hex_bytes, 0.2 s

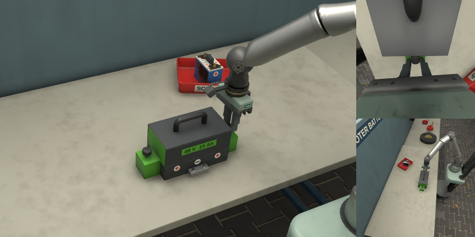R 218 995 1220, 0 100 0, -53 0 85, 24. Camera 1918, 4 63 78, 100 -6 0

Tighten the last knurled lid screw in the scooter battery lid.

8067E0801802804DB5D51
